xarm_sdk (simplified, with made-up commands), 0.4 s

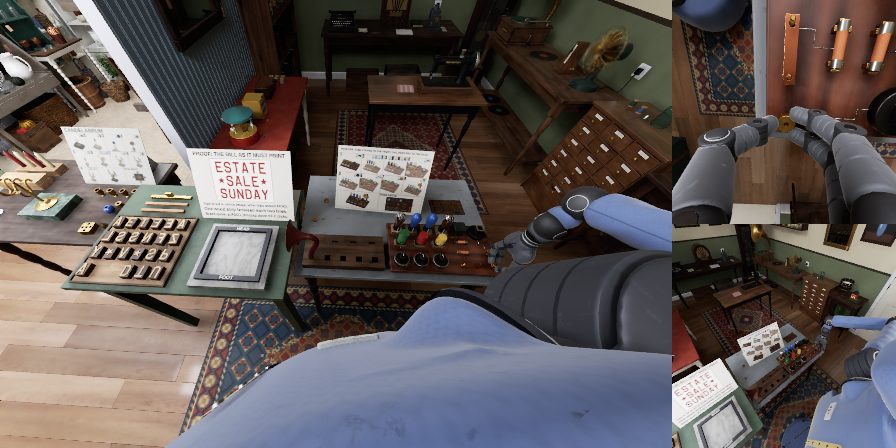R 260 -754 70, 0 0 -100, 92 -40 0, 12, tips 0 -18 176, 15 16 178, -15 16 178. Base. Head -20 54. Camera 119 -36 876, 55 -19 -81, -34 -94 -1
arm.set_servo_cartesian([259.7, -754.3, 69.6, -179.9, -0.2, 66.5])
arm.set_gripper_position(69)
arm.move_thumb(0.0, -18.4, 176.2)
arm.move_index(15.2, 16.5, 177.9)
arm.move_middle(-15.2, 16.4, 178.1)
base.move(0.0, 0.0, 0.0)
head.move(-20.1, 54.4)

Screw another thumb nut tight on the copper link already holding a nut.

arm.set_servo_cartesian([260.5, -753.1, 69.9, -179.9, 0.0, 20.4])
arm.set_gripper_position(0)
arm.move_thumb(0.0, -11.7, 173.7)
arm.move_index(15.2, 12.2, 176.3)
arm.move_middle(-15.2, 11.1, 176.3)
